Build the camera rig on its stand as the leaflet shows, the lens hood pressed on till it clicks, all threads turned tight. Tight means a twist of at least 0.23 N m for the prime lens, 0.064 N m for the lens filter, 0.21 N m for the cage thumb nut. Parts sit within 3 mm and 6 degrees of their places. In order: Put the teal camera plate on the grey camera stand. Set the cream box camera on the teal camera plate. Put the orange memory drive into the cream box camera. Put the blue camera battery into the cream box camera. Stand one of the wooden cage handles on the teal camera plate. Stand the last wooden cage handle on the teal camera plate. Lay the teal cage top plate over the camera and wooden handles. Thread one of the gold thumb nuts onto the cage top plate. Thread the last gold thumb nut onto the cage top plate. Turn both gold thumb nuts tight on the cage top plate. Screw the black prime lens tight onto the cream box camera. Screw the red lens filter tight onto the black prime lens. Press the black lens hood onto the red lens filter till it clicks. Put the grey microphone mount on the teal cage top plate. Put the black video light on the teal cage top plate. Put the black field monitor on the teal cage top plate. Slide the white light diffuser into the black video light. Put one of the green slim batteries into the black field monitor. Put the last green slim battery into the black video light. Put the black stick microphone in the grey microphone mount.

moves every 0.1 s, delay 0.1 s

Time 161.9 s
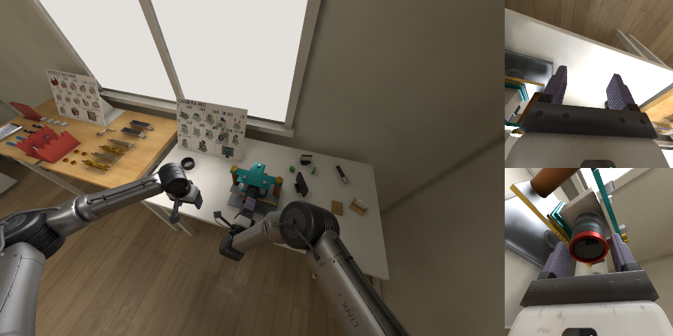C553 R499661333530500595521402494066e534595286 L441655328500600500401500516066e376598279

R500500500482500444500e501499500
R500500500482499444500e500500501
R500500500483499444500e501500501
R500500500483500444500e500500500
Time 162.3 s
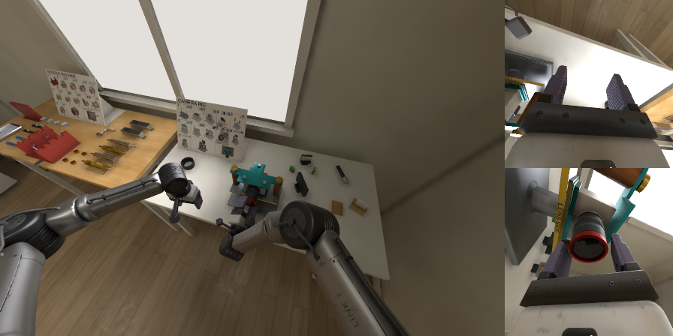C553 R499660333529500596440422519066e534595286 L441655328500600500401500516066e376598279

R500500500483500444500e500500499
R500500500483500444500e500500499
R501500500482500444500e502500501
R500500500482500444500e501500501
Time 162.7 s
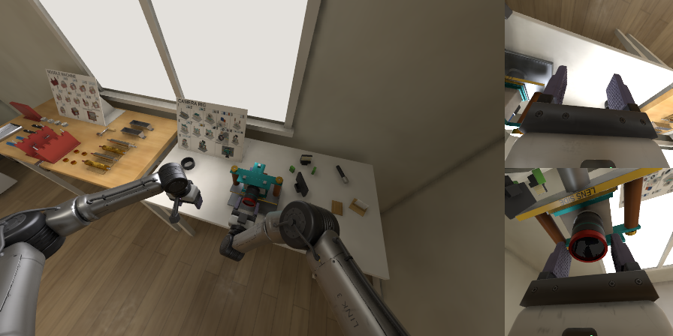C553 R499661333529500596404500529066e534595286 L441655328500600500401500516066e376598279

R500500500483500444500e500500500
R500500500483500444500e499500499
R500500500483500444500e500500500
R500500500483500444500e500500500
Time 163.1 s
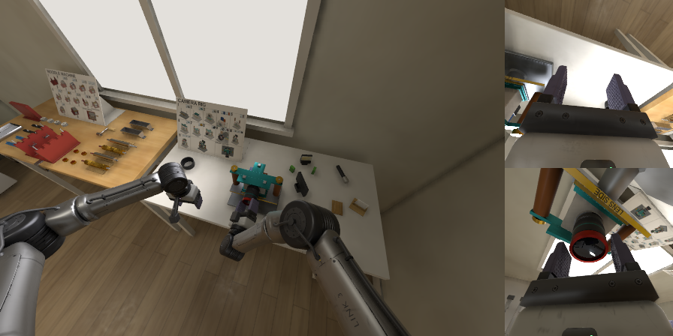C553 R499661333529500596440578518066e534595286 L441655328500600500401500516066e376598279

R500500500482500444500e500501500
R499499500482500444500e500500500
R500500500483500444500e500501500
R500500500484500448487e500501500
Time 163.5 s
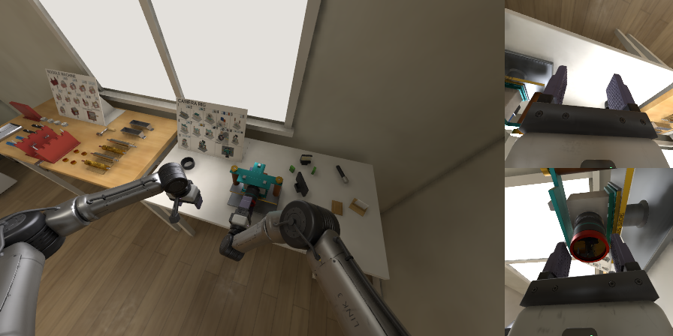C553 R499661333530501596520598493066e534595286 L441655328500600500401500516066e376598279

R500500500490500468500
R500500500497500489500
hold
hold
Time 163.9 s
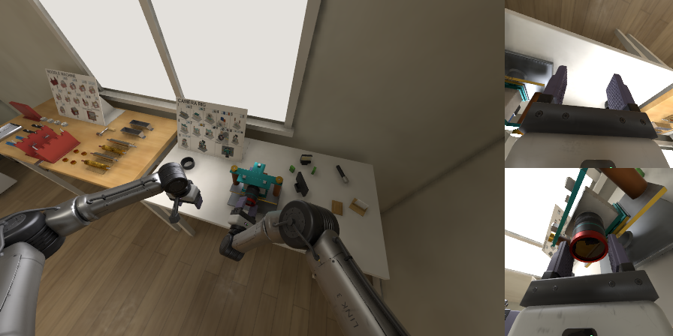C553 R499661333530500595564574480056e534594286 L441655328500600500401500516066e376598279

hold
R500500500501500504500
R500500500507500524500e503501500
R500500500514500545500
R500500500517500554500
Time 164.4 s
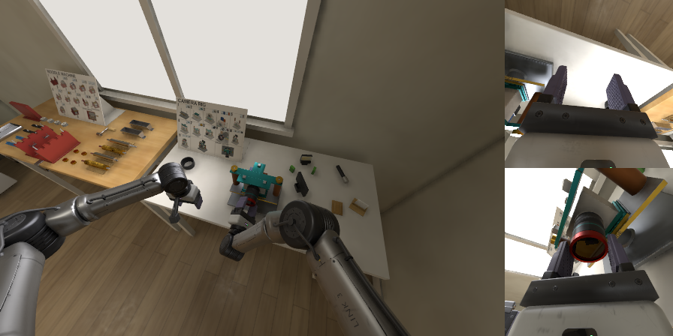C553 R499661333530500596552584484056e534595286 L441655328500600500401500516066e376598279

R500500500518500556500
R500500500517500556500
R500499500517500556500
R500500500517500556500
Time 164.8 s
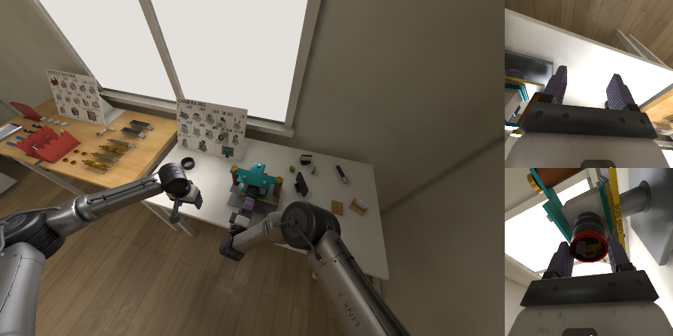C553 R499661333529500596471595508056e535596286 L441655328500600500401500516066e376598279

R500500500517500556500
R500500500518500556500
R500499500518500556500
R500499501517500556500
